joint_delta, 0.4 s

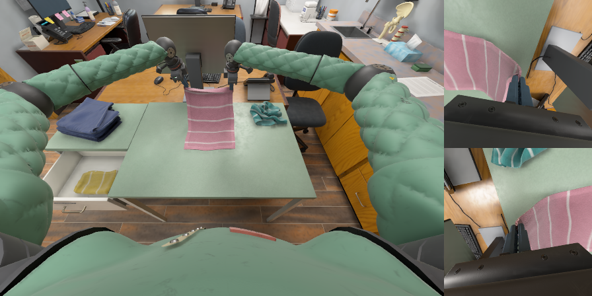R joints 82 28 -87 88 70 -81 -29, 910 -53 1016, 25 0 -97, -97 0 -25, 4. L joints 79 43 -81 90 79 -72 -45, 918 204 1027, 24 -21 -95, 97 0 25, 3. Torso joints 761. Base. Head 0 54. Camera 141 2 1509, 57 0 -82, 0 -100 0

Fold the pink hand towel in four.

R486520497550488496531496 L481525500555486508532497 B500500500
